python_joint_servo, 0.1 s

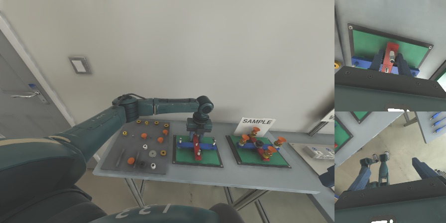R joints 108 71 -83 126 -70 106 -121, 331 -279 258, 0 0 -100, 0 -100 0, 110. L joints 76 18 -85 77 77 -88 80, 512 61 41, -1 1 -100, 35 -94 -1, 36. Torso joints 413. Base. Camera 108 36 504, 72 33 -61, 42 -91 0
right.servo_j([1.893, 1.231, -1.450, 2.199, -1.225, 1.844, -2.117])
right.gripper.move(0.110)
left.servo_j([1.328, 0.315, -1.488, 1.350, 1.346, -1.536, 1.393])
left.gripper.move(0.036)
torso.move(0.413)
base.move(0.000, 0.000, 0.000)

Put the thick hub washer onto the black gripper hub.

left.servo_j([1.339, 0.322, -1.478, 1.364, 1.354, -1.553, 1.406])
